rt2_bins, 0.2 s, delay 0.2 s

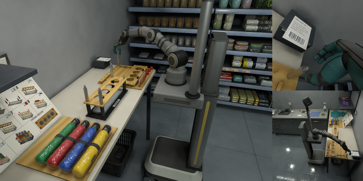R 622 -331 979, 0 0 -100, 93 -35 0, 36, tips 12 15 105, 18 64 106, 3 64 105. Base. Camera -28 1137 1524, 27 -82 -51, -95 -30 -2

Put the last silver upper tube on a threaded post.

0 128 129 112 128 128 129 139 128 128 128 128 128 128 128 128 128 128 128 128
